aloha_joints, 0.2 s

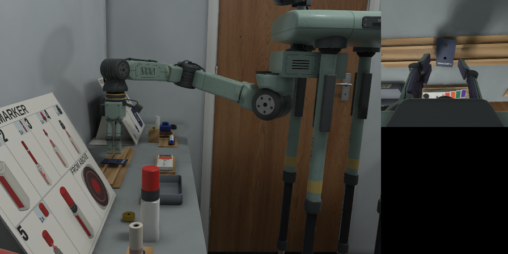R joints 37 102 -86 95 103 -93 57, 743 106 69, 0 0 -100, 3 -100 0, 62. Torso joints 574. Base. Camera 490 1203 359, 1 -98 -20, -100 -2 3
[0.646, 1.780, -1.503, 1.657, 1.790, -1.620, 0.993, 0.51, 0.574, 0.000, 0.000, 0.000]

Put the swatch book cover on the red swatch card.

[0.639, 1.762, -1.523, 1.644, 1.769, -1.603, 1.047, 0.51, 0.574, 0.000, 0.000, 0.000]
